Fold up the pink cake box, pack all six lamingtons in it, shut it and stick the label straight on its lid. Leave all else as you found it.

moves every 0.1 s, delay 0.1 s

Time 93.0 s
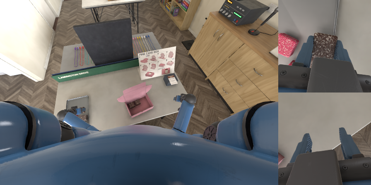C563 R590698332509593536597500476061e550652239 L366713314491590543598501518046e441652250 E500563

hold
hold
L512486501497499499500
L526473503493498498500
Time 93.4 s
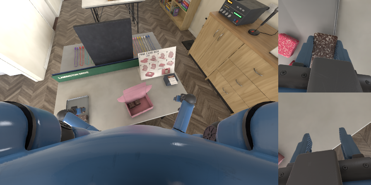C563 R590698332509593536597500476061e551652239 L367712314492590543598500519046e441652250 E500563

L538479504491497498500
L547490504490496498500
L551495504490496497500
L551496504490496497500
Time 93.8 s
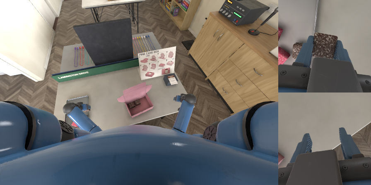C563 R590698332509593536597500476061e550652239 L385705316492595529597501524046e448652246 E500563

L551497503492496497500
L552497501494496498500
L552497499497496498500
L552497499499496499500
